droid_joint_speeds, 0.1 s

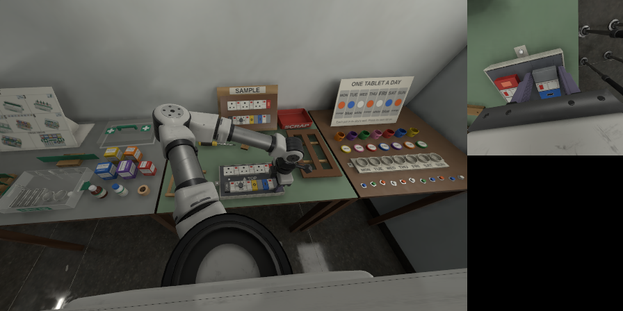R joints -27 95 106 128 96 75 -11, 544 -212 44, 0 1 -100, -100 0 0, 52. Torso joints 664. Base. Head -4 53. Camera 244 -6 648, 61 -5 -79, -8 -100 0

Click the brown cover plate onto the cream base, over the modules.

[-0.01, 0.02, -0.04, 0.01, -0.04, 0.02, 0.00, 0.47, 0.000, 0.000, 0.000, 0.00, 0.00, 0.00]
